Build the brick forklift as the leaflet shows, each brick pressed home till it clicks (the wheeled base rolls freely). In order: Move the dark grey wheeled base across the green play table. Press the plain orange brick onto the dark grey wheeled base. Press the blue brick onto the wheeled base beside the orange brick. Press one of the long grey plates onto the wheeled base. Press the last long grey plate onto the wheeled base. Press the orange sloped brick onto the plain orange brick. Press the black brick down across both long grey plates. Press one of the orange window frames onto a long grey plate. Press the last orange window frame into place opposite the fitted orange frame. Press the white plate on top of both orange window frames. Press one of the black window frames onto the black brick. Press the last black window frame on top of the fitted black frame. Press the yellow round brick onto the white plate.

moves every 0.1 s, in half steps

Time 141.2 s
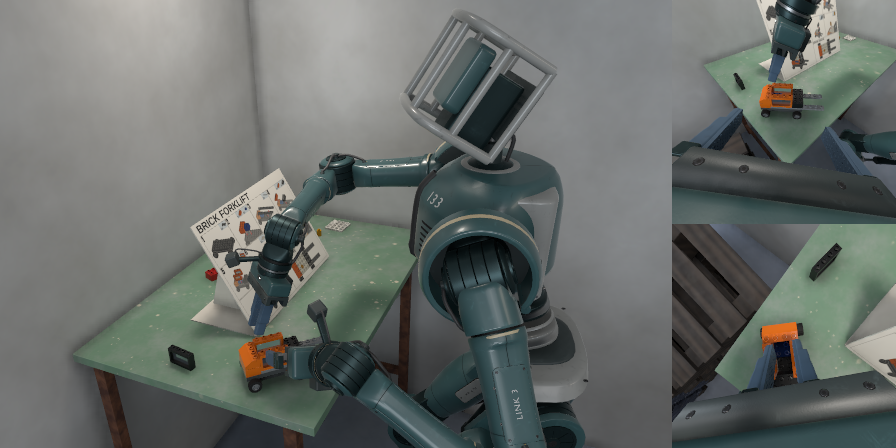C526 R452677488469594485454499589025e495621566 L478664450460549577592520534110e562673384

B517481553
B512486538
B506494518
hold
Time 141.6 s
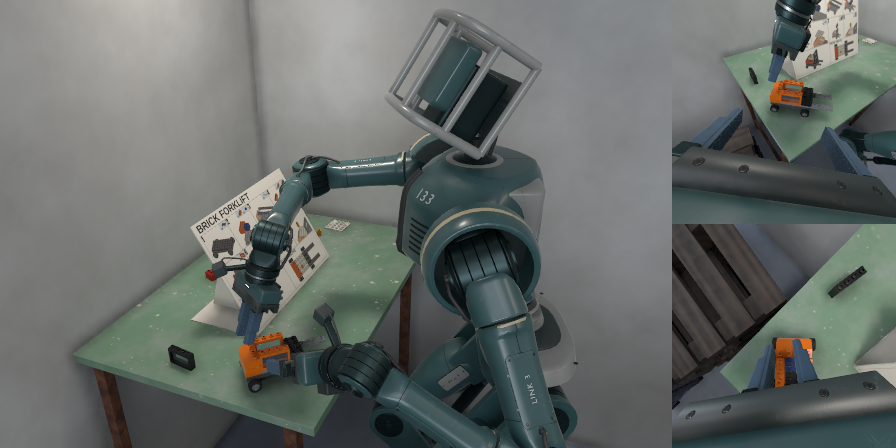C526 R448677481471594482444499583025e481621564 L479664447452549572587520545110e570673391

hold
hold
hold
hold
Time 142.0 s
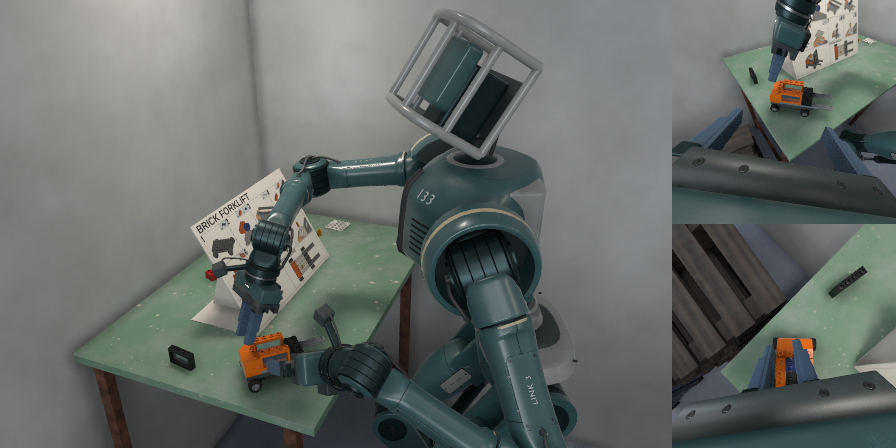C526 R448677481471594482444499583025e482621564 L479664447452549572587520545110e570673390

R500476500
R501448502
R502418506500502500500
R504406515500506500500
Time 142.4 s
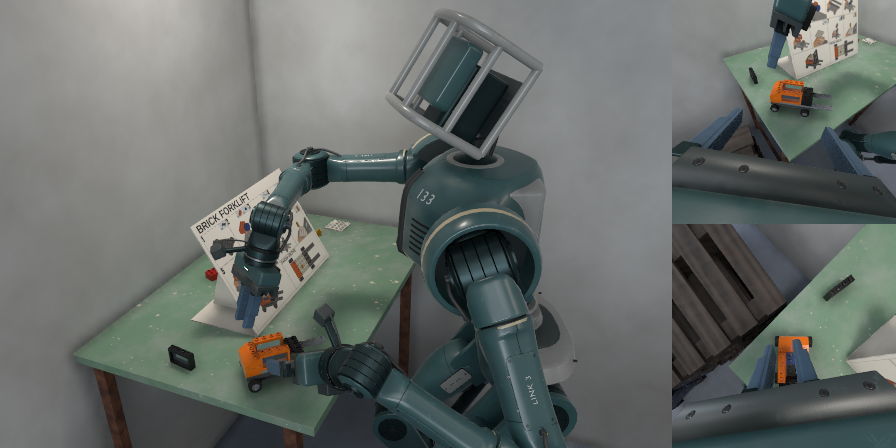C526 R449665482471594482445499583025e482616564 L479664447452549572587520545110e570673390

R508414543500518500500
R513436575500530500540
R516462593499536502540
R518482597499538502540
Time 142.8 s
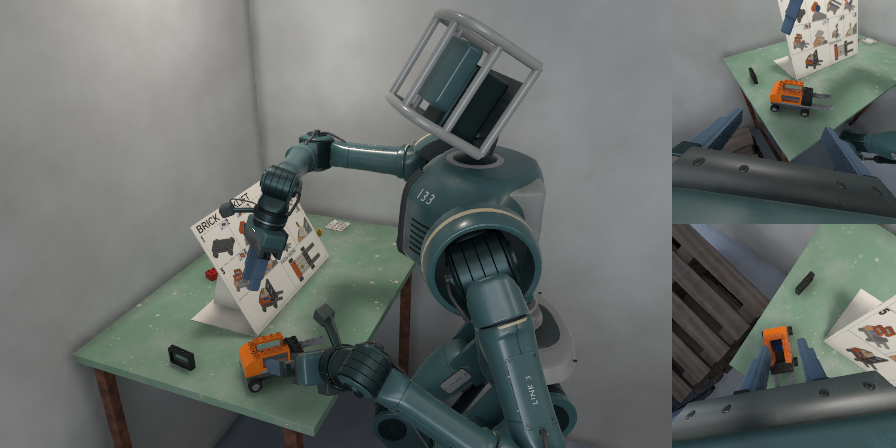C526 R452653497466593488463499593042e484609575 L479664447452549572587520545110e570673390

R520496598500540500540
R520500598500540500535
R520502598501540502500
R521504600501540502500e543494569
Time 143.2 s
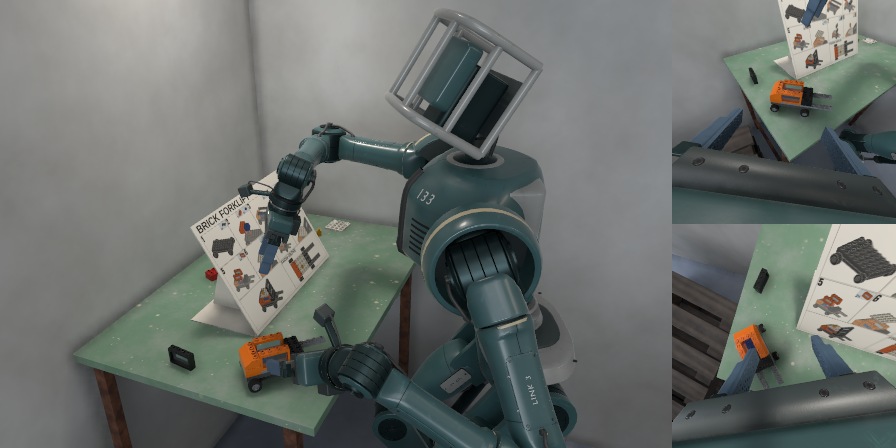C526 R456653518463593497492499600078e491609590 L479664447452549572587520545110e570673390

R521504600500540500500 Le500500500
R520502598500538500500
R520500598501538502500
R523504600502540501500
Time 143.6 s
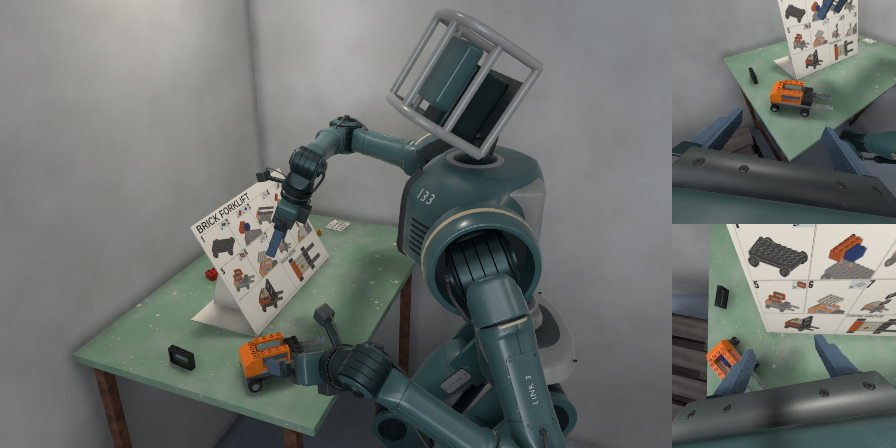C526 R461653539463592508520500598082e502608604 L479664447452549572587520545110e570673390

R523502600502540499500
R523504600500540500500
R523504600501538502500
R522502598502538501500
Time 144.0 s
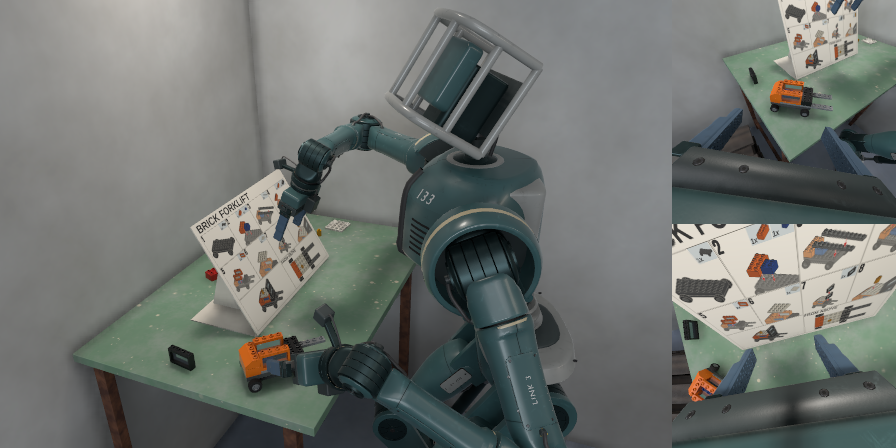C526 R466654559466592518547500588082e515609615 L479664447452549572587520545110e570673390

R522500598502540501500
R523502600502540501500
R523502600501540502500
R524502599501540502500
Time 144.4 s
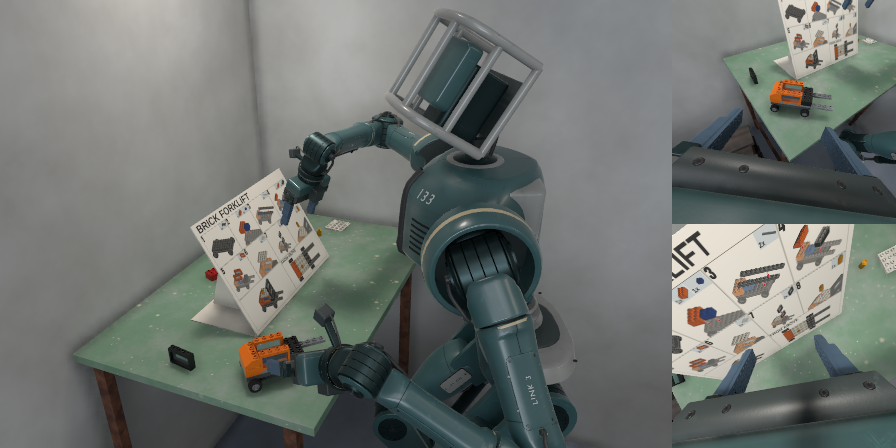C526 R471654580471592528570500571082e530611623 L479664447452549572587520545110e570673390

R524502599502540501500
R524502599502538499500
R524502597502538499500
R526502597502538501500
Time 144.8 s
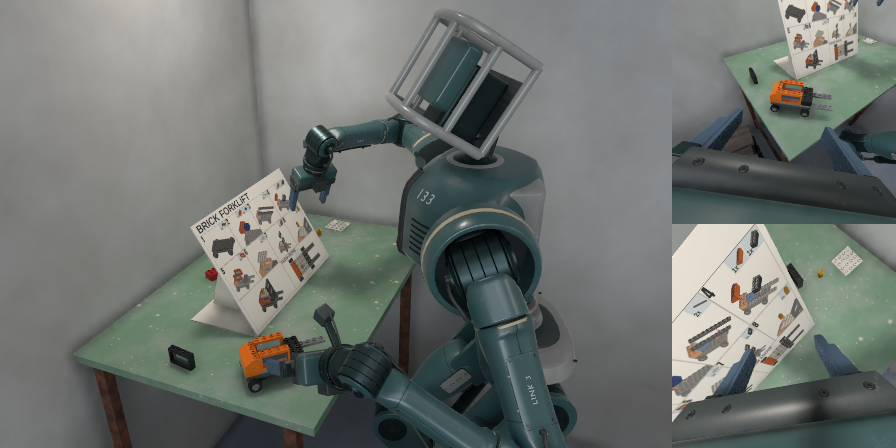C526 R477654600480591536587500549082e544612627 L479664447452549572587520545110e570673390

R526502597502540501500
R524500597502540501500
R524500597502540499500
R526502597502538499500
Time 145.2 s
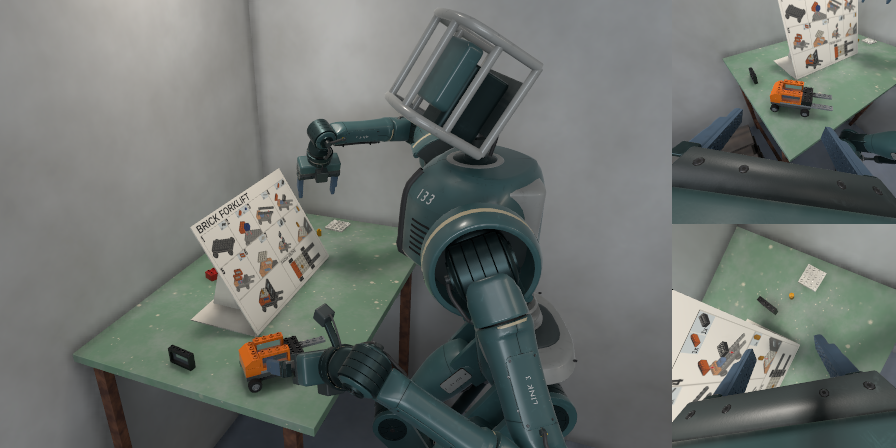C526 R482655621491591541598500522082e554612628 L479664447452549572587520545110e570673390

R528502596502538501500
R526502597502540501500
R525502595502540499500
R525502595502538499500
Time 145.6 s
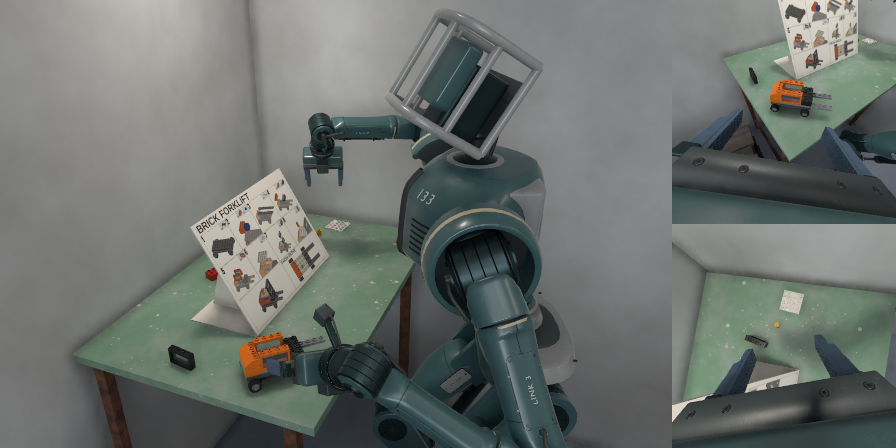C526 R488655641503590543600500494082e560611628 L479664447452549572587520545110e570673390

R527502594502538501500
R527506594502540501500
R525516595504540499500
R524528591504538499500
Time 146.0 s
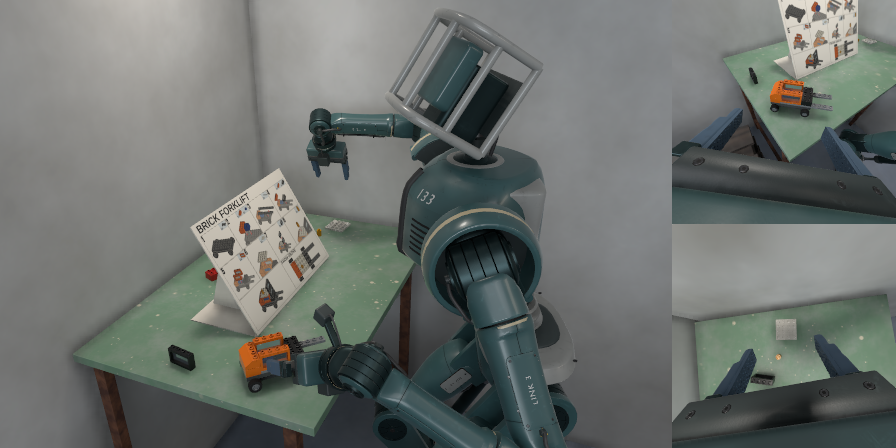C526 R494657660516589542594500465082e560611628 L479664447452549572587520545110e570673390

R520556575502530499500
R514582556502522499500
R506602529502512499500
R500610508
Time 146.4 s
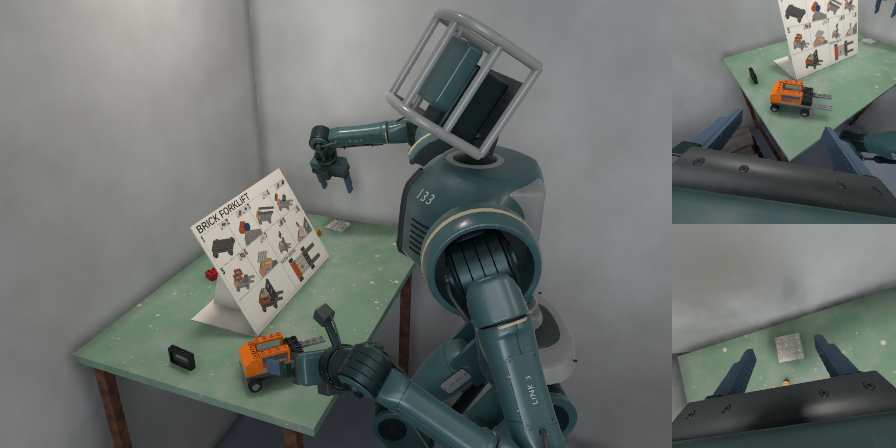C526 R497675670522589540588500452082e556613628 L479664447452549572587520545110e570673390

R498606499
R499594498
R499576498
R499558498498500501500e481506499
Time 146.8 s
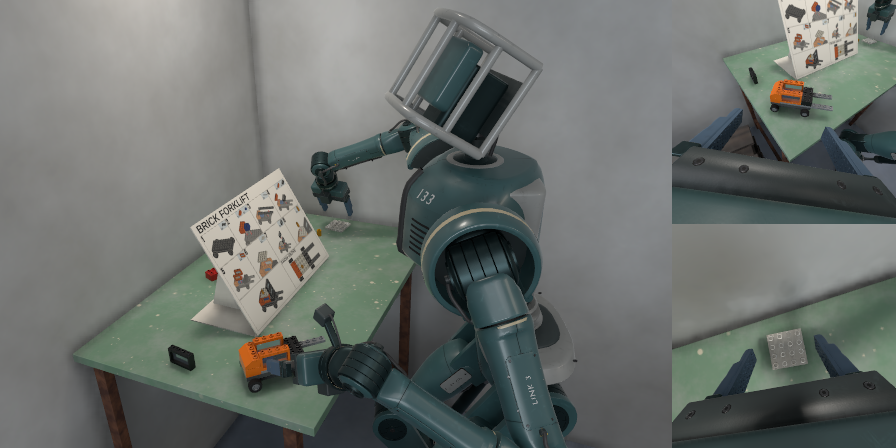C526 R497693670522589540588500452082e551616627 L479664447452549572587520545110e570673390

R499542498e484500501
R498526501
R500512500
R502504499
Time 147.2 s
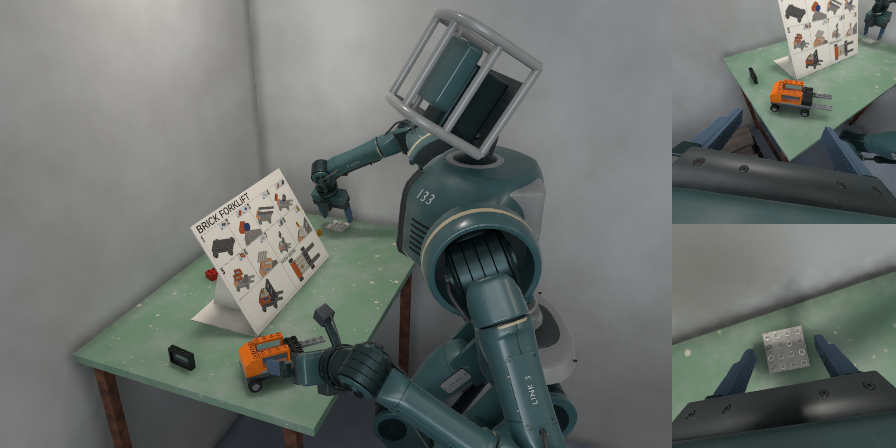C526 R497698670522589540588500452082e549617627 L479664447452549572587520545110e570673390

hold
hold
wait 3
R499514502
R499526502502502499491
